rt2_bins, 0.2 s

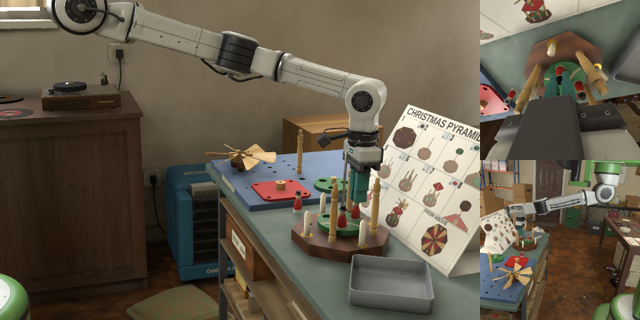R 951 -11 108, 0 0 -100, 28 -96 0, 10. Base. Camera 752 -1243 571, -5 95 -30, 100 6 1

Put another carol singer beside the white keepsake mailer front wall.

0 128 128 134 128 128 128 254 128 128 128
